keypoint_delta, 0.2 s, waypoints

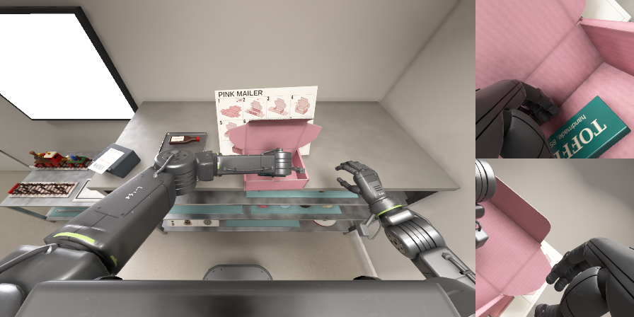R 319 420 267, -20 64 74, -17 -76 62, 24, tips 13 21 105, 17 58 105, 3 58 106, -11 58 103, -23 60 92. L 148 557 391, 0 100 6, -7 6 -100, 63, tips 12 1 104, 18 -75 106, 4 -75 105, -11 -75 102, -23 -76 91. Base. Head 0 52. Camera 1452, 0 79 62, 100 0 0

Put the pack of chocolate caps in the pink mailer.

R500500500499496503500503497t501501499i500499500m500499499r500500500l500499500 L495451500499499493501500502t500501500i500495500m499495500r500495500l500495498 B500500500
